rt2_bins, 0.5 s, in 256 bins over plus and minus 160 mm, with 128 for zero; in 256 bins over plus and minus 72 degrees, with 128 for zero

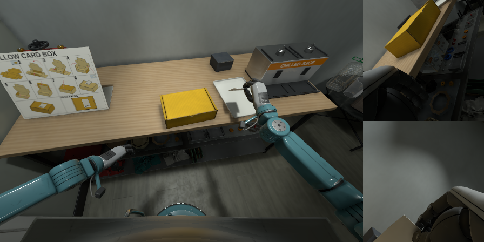R 606 -281 932, 85 4 -52, 52 3 85, 0, tips 15 43 123, 21 54 124, 5 55 125. L 351 237 752, 12 -7 -99, -86 49 -14, 51, tips 15 -14 124, 21 -80 125, 4 -79 125. Base. Head 0 54. Camera 149 0 1329, 58 0 -81, 0 -100 0

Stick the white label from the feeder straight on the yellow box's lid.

0 125 212 142 130 127 135 254 128 128 128 128 128 128 128 128 128 179 99 195 129 130 124 220 128 116 128 128 143 128 128 139 128 128 128 128 128 128
